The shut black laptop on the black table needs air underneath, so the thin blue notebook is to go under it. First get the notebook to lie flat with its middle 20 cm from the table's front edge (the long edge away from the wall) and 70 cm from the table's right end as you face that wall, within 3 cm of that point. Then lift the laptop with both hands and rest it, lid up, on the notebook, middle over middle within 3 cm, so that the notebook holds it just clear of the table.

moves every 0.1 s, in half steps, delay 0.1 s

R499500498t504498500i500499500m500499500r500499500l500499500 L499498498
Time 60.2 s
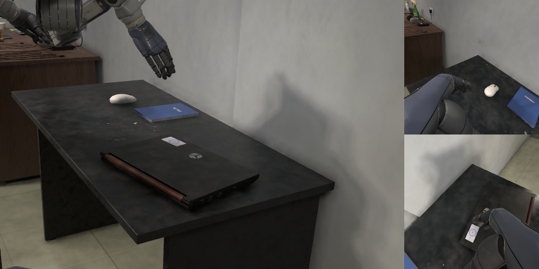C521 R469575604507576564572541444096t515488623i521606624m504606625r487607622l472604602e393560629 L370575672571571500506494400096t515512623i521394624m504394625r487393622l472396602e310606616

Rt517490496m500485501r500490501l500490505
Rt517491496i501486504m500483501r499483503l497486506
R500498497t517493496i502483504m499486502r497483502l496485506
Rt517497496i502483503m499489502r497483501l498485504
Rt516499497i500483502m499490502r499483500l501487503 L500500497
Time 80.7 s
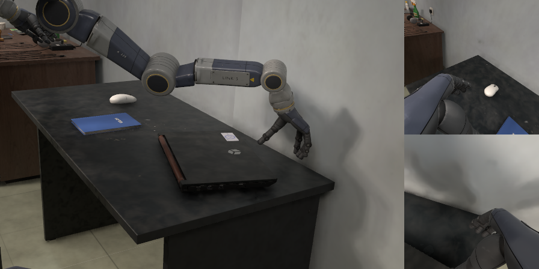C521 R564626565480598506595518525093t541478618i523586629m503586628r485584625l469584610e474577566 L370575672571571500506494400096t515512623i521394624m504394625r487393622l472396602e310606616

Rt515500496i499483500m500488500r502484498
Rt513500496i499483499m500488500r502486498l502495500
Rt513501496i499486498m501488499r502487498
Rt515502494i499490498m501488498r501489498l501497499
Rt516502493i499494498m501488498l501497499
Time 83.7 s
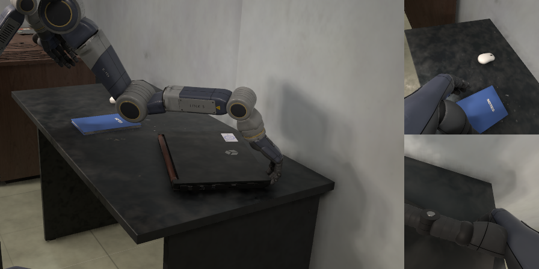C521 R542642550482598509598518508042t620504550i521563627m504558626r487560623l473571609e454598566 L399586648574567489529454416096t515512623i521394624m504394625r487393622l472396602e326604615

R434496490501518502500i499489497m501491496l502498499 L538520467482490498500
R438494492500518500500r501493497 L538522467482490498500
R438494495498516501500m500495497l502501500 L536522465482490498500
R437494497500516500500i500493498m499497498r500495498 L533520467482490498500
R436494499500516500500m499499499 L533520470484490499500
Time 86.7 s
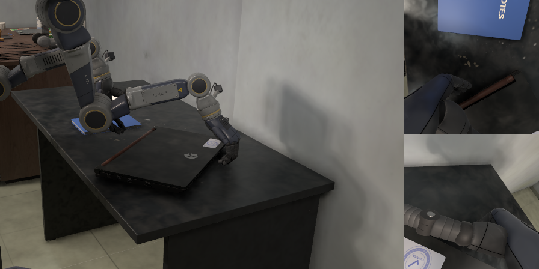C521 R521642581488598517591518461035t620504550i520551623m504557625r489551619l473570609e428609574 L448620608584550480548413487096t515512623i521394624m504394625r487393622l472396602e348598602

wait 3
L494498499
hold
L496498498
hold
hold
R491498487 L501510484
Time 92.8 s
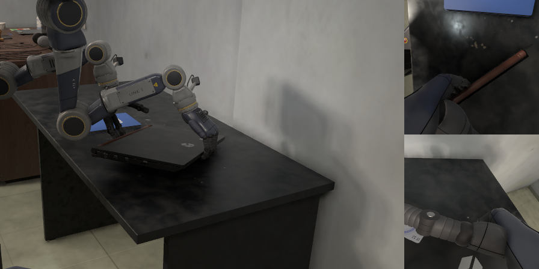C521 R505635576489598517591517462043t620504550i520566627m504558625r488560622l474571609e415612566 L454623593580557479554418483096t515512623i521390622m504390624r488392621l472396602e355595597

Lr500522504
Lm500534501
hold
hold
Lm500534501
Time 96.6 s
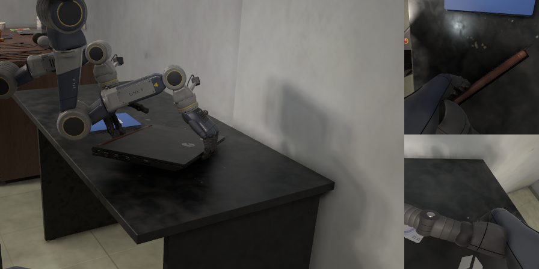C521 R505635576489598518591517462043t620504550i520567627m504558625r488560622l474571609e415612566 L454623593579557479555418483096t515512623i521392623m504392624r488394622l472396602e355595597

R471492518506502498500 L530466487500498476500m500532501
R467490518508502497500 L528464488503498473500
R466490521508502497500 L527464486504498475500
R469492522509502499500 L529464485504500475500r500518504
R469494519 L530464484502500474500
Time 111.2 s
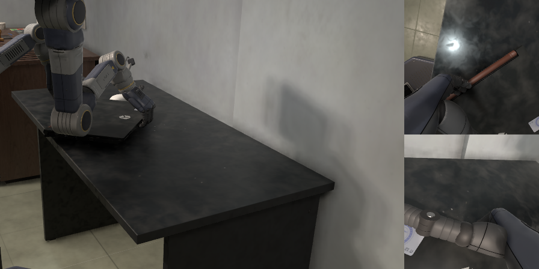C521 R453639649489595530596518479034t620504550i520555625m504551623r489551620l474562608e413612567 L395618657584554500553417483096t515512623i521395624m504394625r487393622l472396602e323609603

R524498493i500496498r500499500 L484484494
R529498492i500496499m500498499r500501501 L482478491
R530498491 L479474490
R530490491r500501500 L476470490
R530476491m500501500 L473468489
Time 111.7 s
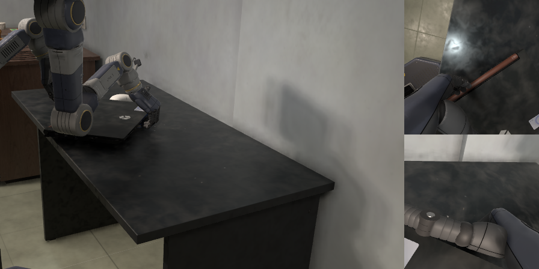C521 R460639647489595529596518479029t620504550i520550623m505546620r489550619l474562608e413612568 L390613656584554500553417482096t515512623i521395624m504394625r487393622l472396602e322609603

R526454485 L473466489
R516434477 L475466488
R505424472 L476468490
R499422471 L477470492e478496528
R497432475 L481472494e454494546
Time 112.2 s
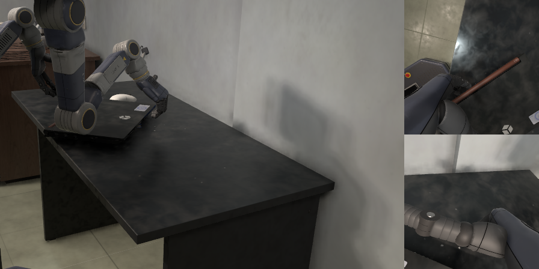C521 R465624642489595530596518479029t620504550i520550623m505546620r489550619l474562608e415611573 L384604653584554500553417482096t515512623i521395624m504394625r487393622l472396602e321608606

R496448481 L484482494e447490549
R496470488 L488492494e463494531
Le484498511
R500498497
hold
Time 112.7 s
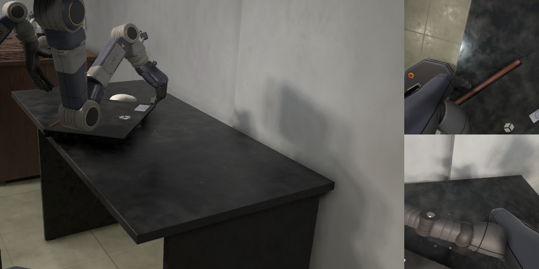C521 R464615639489595529596518479029t620504550i520550623m505546620r489550619l474562608e417611575 L381601652584554500553417483096t515512623i521395624m504394625r487393622l472396602e313607613

hold
hold
hold
hold
hold
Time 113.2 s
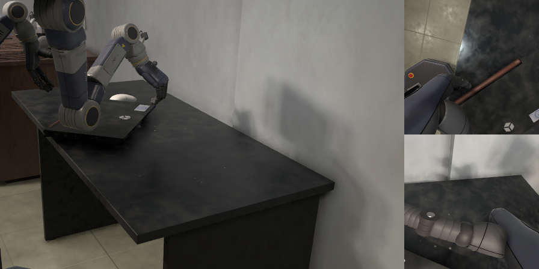C521 R465615639489595529596518479029t620504550i520550623m505546620r489550619l474562608e417611575 L381601652584554500553417482096t515512623i521395624m504394625r487393622l472396602e313607613

hold
hold
hold
hold
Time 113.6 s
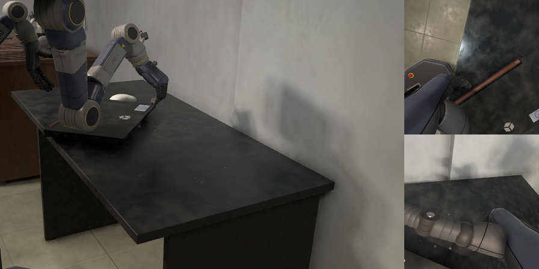C521 R465615639489595529596518479029t620504550i520550623m505546620r489550619l474562608e417611575 L381601652584554500553417482096t515512623i521395624m504394625r487393622l472396602e313607613

hold
hold
hold
hold
hold
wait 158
done
